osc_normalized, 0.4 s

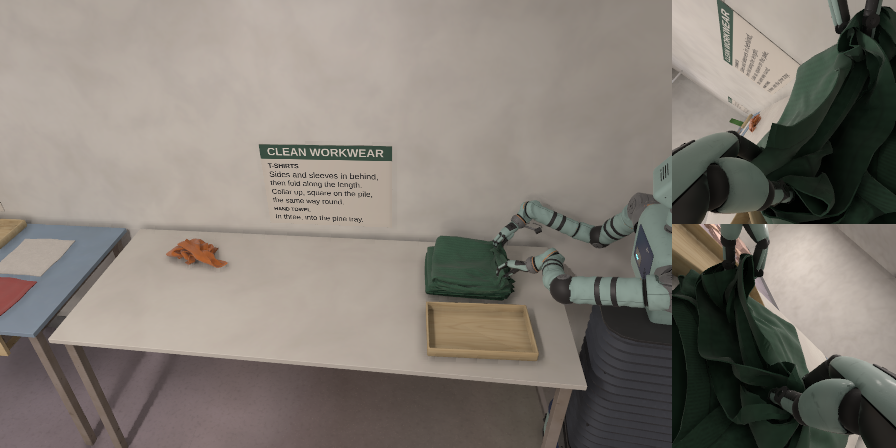R 507 -359 99, 32 10 -94, 68 67 30, 0, tips 27 57 97, 12 58 104, 3 48 101. L 483 -155 97, 34 1 -94, -91 26 -33, 1, tips 10 -48 101, 14 -62 105, 4 -62 105. Base. Camera 648 1543 1449, 24 -80 -55, -97 -25 -6

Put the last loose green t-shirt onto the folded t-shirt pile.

[-0.007, 0.001, -0.011, 0.000, 0.000, 0.000, 1.00, -0.006, -0.026, 0.025, -0.002, 0.009, 0.008, -0.001, 0.014, 0.007, -0.008, -0.001, -0.010, 0.000, 0.000, 0.000, 1.00, -0.002, 0.017, 0.017, 0.001, -0.011, 0.008, -0.001, -0.010, 0.005, 0.000, 0.000, 0.000]
